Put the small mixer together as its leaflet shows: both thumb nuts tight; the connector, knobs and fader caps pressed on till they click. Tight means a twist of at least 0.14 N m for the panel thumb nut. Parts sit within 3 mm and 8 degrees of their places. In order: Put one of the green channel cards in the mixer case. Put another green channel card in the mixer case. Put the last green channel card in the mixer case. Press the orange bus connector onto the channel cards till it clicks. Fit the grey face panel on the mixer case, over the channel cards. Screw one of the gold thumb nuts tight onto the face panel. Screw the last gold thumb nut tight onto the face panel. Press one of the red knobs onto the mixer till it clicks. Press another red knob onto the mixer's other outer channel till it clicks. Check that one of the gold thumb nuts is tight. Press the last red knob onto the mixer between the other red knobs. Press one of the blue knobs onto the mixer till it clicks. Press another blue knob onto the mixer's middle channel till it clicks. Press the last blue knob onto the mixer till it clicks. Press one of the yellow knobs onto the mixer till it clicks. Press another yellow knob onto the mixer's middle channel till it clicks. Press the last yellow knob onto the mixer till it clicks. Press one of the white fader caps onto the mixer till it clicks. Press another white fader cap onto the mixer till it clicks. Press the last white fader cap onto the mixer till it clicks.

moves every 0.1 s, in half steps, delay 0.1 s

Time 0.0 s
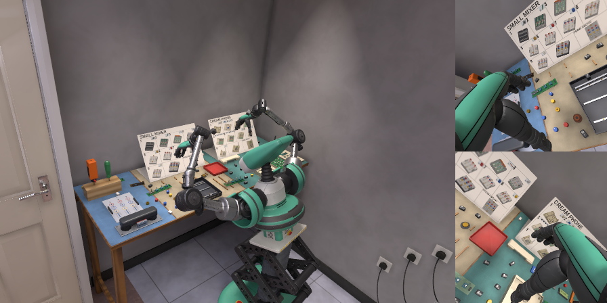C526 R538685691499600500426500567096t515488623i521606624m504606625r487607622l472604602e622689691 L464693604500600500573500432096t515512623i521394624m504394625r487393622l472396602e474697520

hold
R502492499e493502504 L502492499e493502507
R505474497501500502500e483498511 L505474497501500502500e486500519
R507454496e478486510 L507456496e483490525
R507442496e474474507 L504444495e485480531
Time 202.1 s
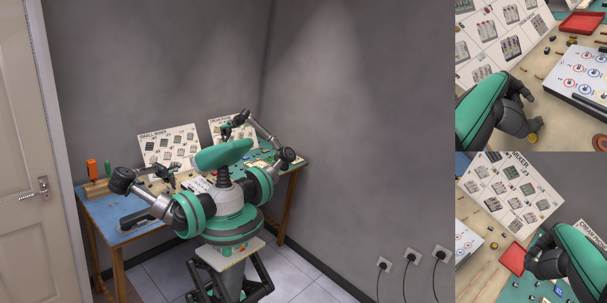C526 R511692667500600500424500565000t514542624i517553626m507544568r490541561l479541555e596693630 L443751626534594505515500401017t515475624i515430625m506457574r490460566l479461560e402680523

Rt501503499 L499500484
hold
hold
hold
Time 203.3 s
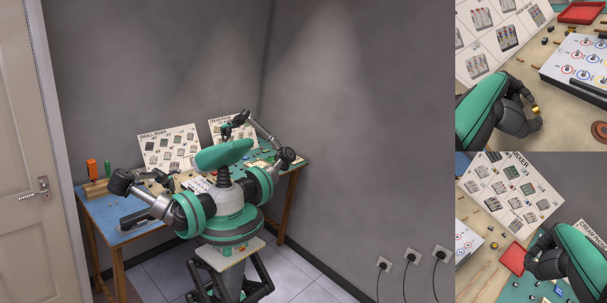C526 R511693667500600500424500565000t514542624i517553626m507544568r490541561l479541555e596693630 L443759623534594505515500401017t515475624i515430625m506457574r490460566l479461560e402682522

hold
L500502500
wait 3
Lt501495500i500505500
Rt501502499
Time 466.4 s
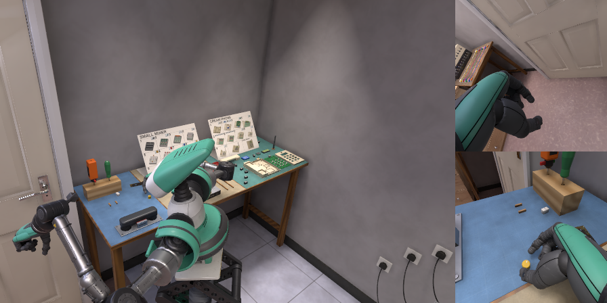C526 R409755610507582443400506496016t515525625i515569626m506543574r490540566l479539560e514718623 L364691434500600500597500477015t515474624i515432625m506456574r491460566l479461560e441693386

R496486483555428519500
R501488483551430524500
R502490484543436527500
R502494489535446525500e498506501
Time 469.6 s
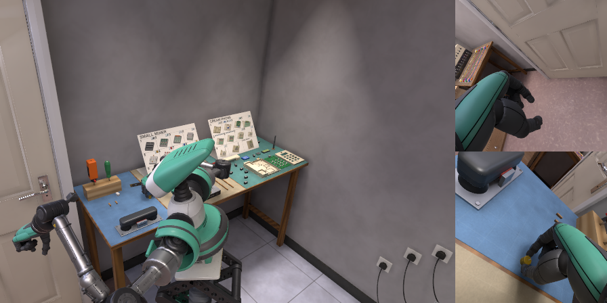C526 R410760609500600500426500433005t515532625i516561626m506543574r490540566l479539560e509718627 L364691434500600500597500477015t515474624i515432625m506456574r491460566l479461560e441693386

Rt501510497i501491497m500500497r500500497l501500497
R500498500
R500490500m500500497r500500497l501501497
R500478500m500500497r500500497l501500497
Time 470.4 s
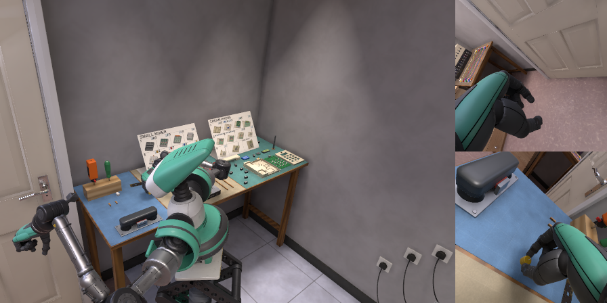C526 R410751609500600500426500433004t515533624i515560626m506544568r491540560l479539554e508719627 L364691434500600500597500477015t515474624i515432625m506456574r491460566l479461560e441693386

R502450499
R500468500m500500497l500501498
R500484500m500500497r499501499
hold
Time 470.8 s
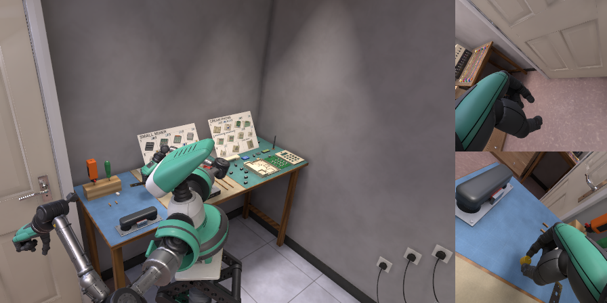C526 R410742609500600500426500432004t515533624i515560626m507544565r491541557l479541552e506717628 L364691434500600500597500477015t515474624i515432625m506456574r491460566l479461560e441693386

hold
Rm500501499r500501499l500501499
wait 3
B498498495
B494494485
R501500502 B490488472
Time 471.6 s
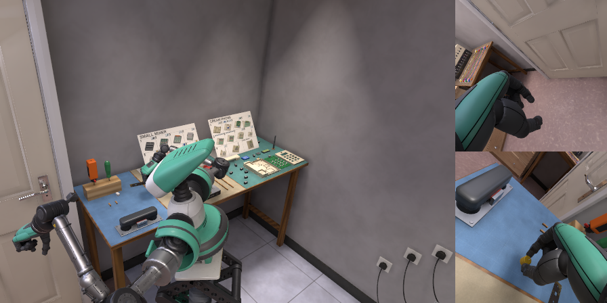C526 R410742609500600500426500433004t515533624i515560626m507545562r490542556l478542551e507717629 L363691434500600500597500476015t515474624i515432625m506456574r491460566l479461560e441693386

B485484460
B481480449
R502500503498500501500 B477477440
B475474432
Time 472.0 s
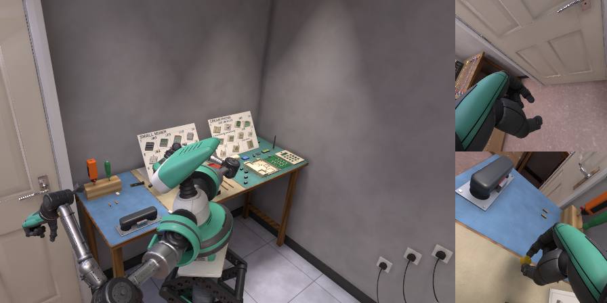C526 R427742622500600500419500441004t515533624i515560626m507545562r490542556l478542551e525717631 L362692453500600500594500466015t515474624i515432625m506456574r491460566l479461560e434693397

B472471425
R503500501 B469469420
B468468417
B467468415
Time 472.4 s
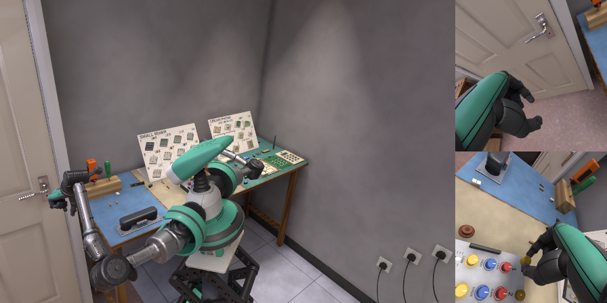C526 R463742642500600500409500458004t515533624i515560626m507545562r490542556l478542551e561717631 L365692489500600500585500448015t515474624i515432625m506456574r491460566l479461560e425693420

B468468415
B468469418
B470471423
B473473429
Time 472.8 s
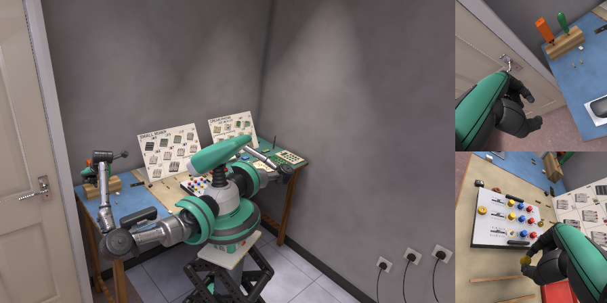C526 R510742655500600500402500481004t515533624i515560626m507545562r490542556l478542551e602717621 L379691529500600500571500429015t515474624i515432625m506456574r491460566l479461560e420693448

B476475436
B479478444
B483482455
B488487466
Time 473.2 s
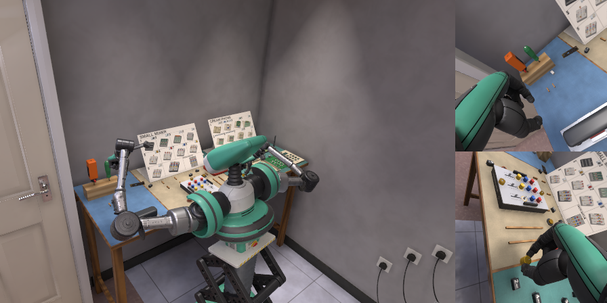C526 R547742657500600500400500499004t515533624i515560626m507545562r490542556l478542551e632717607 L396691558500600499557500418015t515474624i515432625m506456574r491460566l479461560e421693470

B492492479
B497496490
hold
hold
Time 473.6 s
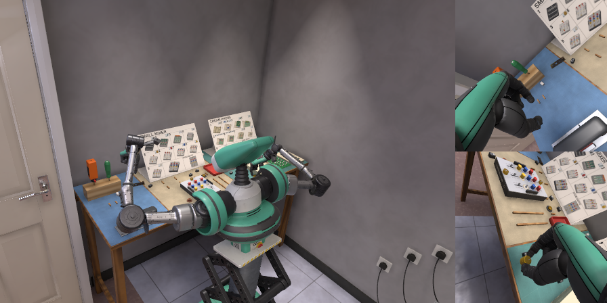C526 R562742656499600500400499506004t515533624i515560626m507545562r490542556l478542551e642717601 L404691567500600500551500414015t515474624i515432625m506456574r491460566l479461560e423693479

hold
hold
hold
hold
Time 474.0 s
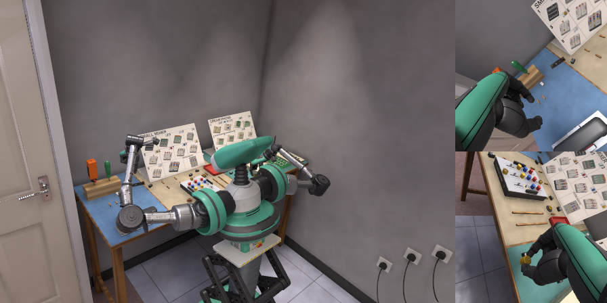C526 R561742656500600500400500506004t515533624i515560626m507545562r490542556l478542551e642717601 L403691568500600500551500414015t515474624i515432625m506456574r491460566l479461560e423693479

hold
R489500498
R475500495
R450498489
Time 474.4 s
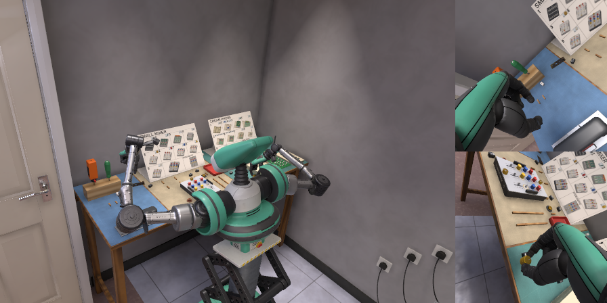C526 R560742656500600500400500506004t515533624i515560626m507545562r490542556l478542551e642717601 L403691568500600500551500414015t515474624i515432625m506456574r491460566l479461560e423693479

R427498483500498500500
R400500479
R384500475
R372498471499498503500
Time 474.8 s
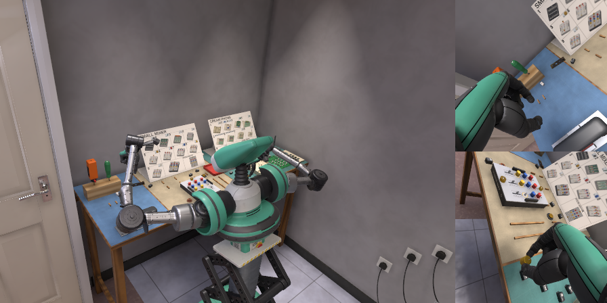C526 R547742653501600500400501505004t515533624i515560626m507545562r490542556l478542551e639713610 L403691567500600500551500414015t515474624i515432625m506456574r491460566l479461560e423693479

R369498471
R368498469499498503500
R369498471
R371498469499498503500e397458588
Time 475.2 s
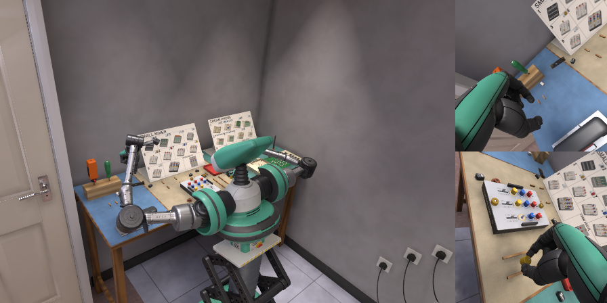C526 R521742648501600500400501505004t515533624i515560626m507545562r490542556l478542551e627704630 L403691568500600500551500414015t515474624i515432625m506456574r491460566l479461560e423693479

R374498472e393458574
R391502475e403464556
R410510479
R445516488
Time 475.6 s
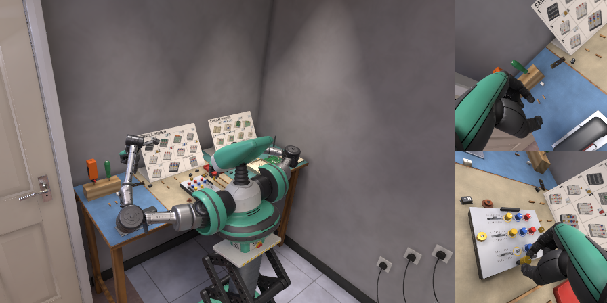C526 R497742642501600500400501504004t515533624i515560626m507545562r490542556l478542551e606696645 L403692567500600500551500414015t515474624i515432625m506456574r491460566l479461560e423694479

R473516496
R493512500
hold
hold
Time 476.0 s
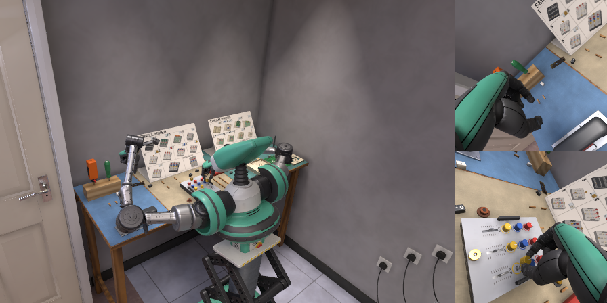C526 R489746641501600500400501504004t515533624i515560626m507545562r490542556l478542551e598695648 L403691567500600500551500414015t515474624i515432625m506456574r491460566l479461560e422694479

hold
R510500501500502500500
R517502504500506500500
R515506505
